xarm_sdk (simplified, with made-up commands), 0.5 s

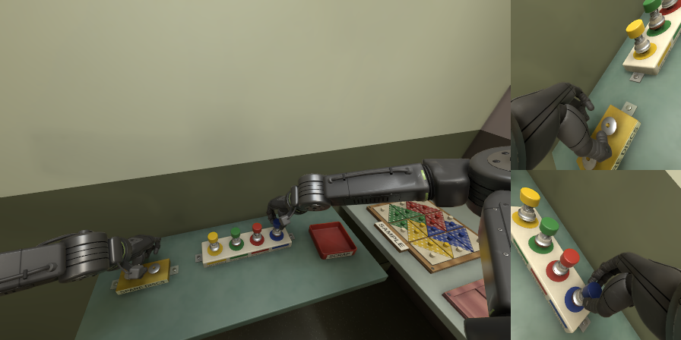R 516 -199 845, -3 -1 -100, 94 33 -3, 21, tips 13 23 104, 20 55 106, 5 57 105, -8 35 48, -18 34 43. L 502 159 817, 0 0 -100, -92 40 0, 24, tips 13 -14 91, 13 -65 92, 5 -37 63, -8 -34 56, -18 -32 50. Base. Camera 139 -25 1319, 80 -22 -56, -27 -96 0
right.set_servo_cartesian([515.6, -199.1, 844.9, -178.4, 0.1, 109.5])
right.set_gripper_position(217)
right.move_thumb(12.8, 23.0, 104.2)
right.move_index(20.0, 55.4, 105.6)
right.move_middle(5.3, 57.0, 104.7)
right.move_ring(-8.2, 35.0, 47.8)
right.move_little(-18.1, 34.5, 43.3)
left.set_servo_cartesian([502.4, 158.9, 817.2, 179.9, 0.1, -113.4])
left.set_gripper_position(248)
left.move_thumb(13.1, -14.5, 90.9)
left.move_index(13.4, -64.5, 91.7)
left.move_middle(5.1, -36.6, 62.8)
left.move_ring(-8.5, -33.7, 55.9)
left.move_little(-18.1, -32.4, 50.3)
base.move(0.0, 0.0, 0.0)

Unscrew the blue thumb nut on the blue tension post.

right.set_servo_cartesian([517.4, -199.9, 845.7, -179.6, -0.3, 170.0])
right.set_gripper_position(55)
right.move_thumb(14.7, 38.4, 99.4)
right.move_index(18.6, 46.0, 103.1)
right.move_middle(4.7, 49.4, 102.5)
right.move_ring(-8.2, 35.1, 47.7)
right.move_little(-17.7, 34.0, 43.5)
left.set_servo_cartesian([502.1, 159.7, 817.3, 179.9, 0.1, -113.4])
left.set_gripper_position(243)
left.move_thumb(13.0, -15.0, 90.3)
left.move_index(12.7, -64.0, 91.8)
left.move_middle(5.1, -36.6, 62.9)
left.move_ring(-8.5, -33.7, 56.0)
left.move_little(-17.9, -32.3, 50.2)
base.move(-0.1, 0.1, 0.0)
